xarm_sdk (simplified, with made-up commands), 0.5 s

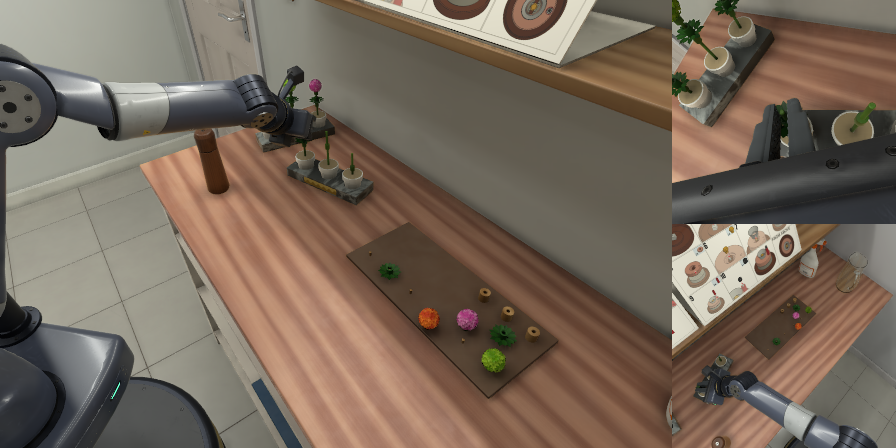R 404 595 105, 13 73 -67, 98 -18 0, 10. Base. Camera 653 -194 568, -17 73 -66, 98 19 -4
arm.set_servo_cartesian([404.4, 595.1, 105.0, -179.9, -48.0, 79.5])
arm.set_gripper_position(79)
base.move(0.0, 0.0, 0.0)

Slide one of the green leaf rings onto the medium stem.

arm.set_servo_cartesian([404.6, 595.3, 105.7, -179.9, -48.0, 79.5])
arm.set_gripper_position(196)
base.move(0.1, 0.0, 0.0)
